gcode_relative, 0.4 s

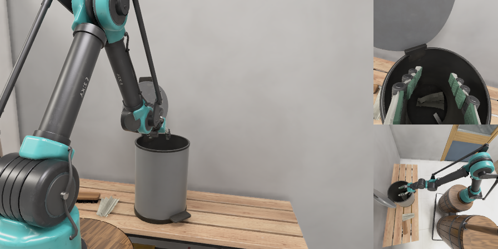R 131 731 375, -21 78 -58, 97 26 0, 63. Camera 662 -453 782, -31 91 -26, 94 34 5

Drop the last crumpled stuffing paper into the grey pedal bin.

G91 G1 X-55.5 Y-58.1 Z23.8 A-3.6 B-1.6 C2.2 S103.5
